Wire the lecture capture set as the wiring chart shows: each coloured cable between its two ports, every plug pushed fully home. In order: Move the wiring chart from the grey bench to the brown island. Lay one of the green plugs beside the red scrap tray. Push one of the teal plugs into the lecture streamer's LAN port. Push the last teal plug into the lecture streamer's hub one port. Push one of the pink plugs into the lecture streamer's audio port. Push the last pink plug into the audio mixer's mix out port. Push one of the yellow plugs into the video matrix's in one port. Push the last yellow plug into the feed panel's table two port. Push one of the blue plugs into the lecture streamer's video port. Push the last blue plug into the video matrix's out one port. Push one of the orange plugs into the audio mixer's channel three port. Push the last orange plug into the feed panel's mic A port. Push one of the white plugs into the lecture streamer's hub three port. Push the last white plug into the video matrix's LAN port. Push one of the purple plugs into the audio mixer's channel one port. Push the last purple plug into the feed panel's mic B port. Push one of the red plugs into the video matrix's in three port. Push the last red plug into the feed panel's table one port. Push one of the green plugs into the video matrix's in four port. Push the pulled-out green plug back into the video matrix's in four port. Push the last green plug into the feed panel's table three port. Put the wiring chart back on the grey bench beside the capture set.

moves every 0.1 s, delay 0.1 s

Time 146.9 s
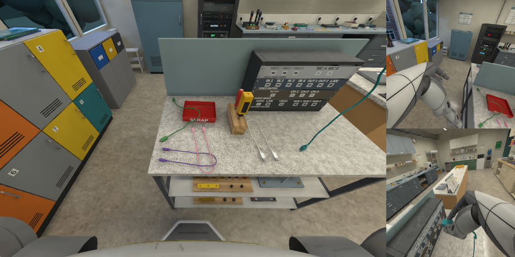C548 R608497348501574567600500499003t516536634i518562635m507549568r489547560e641491256 L396511324556577531549500413074t509510633i517388634m506453580r489457572e355525223 E500548

B500427500
B500429499
B500433499
Rt504516496 B501437500
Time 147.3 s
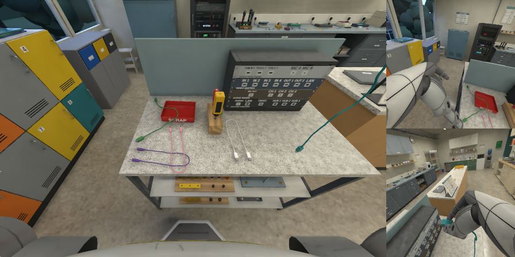C548 R608497348501574567600500499003t516536634i518562635m507549568r489547560e637491256 L396510324556577531549500413074t509510633i517388634m506453580r489457572e351525223 E500548

Rt504516496 B501441500
Rt504516496 B500446500
Rt504516495 B499453499
Rt504516495 B500459499
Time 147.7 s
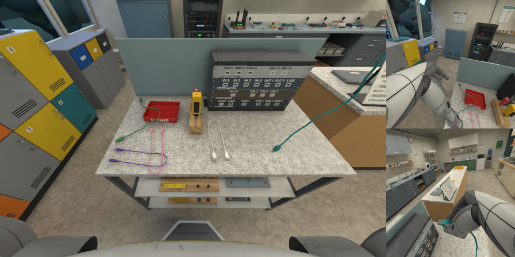C548 R608497348500574567600501499003t516536635i518562635m507549568r489547560e638491256 L396510324556577531549500413074t509510633i517388634m506453580r489457572e353525223 E500548

Rt505516495 B500466500
Rt505515495 B500473500
Rt505515495 B500481500
Rt505515495 B500488500
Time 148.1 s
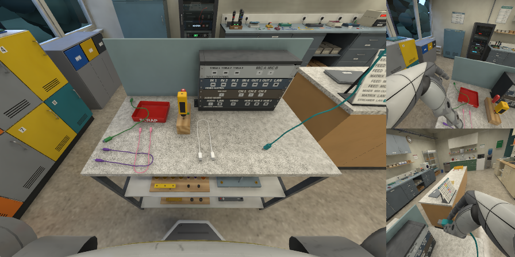C548 R608497348500574567600501499003t516536635i518562635m507549568r489547560e637491256 L396510324556577531549500413074t509510633i517388634m506453580r489457572e351525223 E500548

Rt505515495
Rt505516495
Rt505516495
Rt505516496
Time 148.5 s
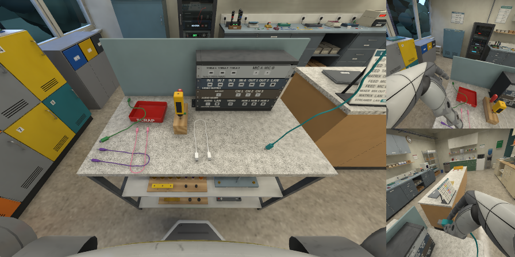C548 R608497348501574567600500499003t516536634i518562635m507549568r489547560e636491256 L396510324556577531549500413074t509510633i517388634m506453580r489457572e351525223 E500548

Rt505515496
Rt505516495
Rt505516495
Rt505516495
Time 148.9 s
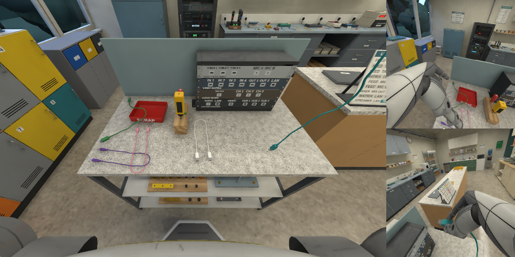C548 R608497348501574567600500499003t516536635i518562635m507549568r489547560e637491256 L396510324556577531549500413074t509510633i517388634m506453580r489457572e351525223 E500548

Rt505515495
Rt505515495
Rt505515495
Rt505516495
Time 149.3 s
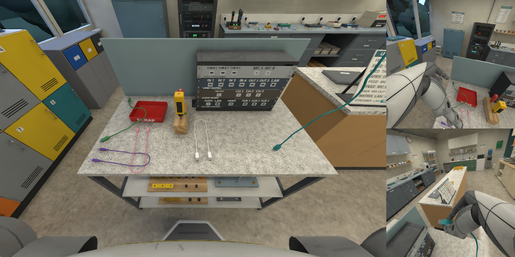C548 R608497348501574567600500499003t516536635i518562635m507549568r489547560e637491256 L396510324556577531549500413074t509510633i517388634m506453580r489457572e351525223 E500548

Rt505516496
Rt505515496
Rt505516495
Rt505516495
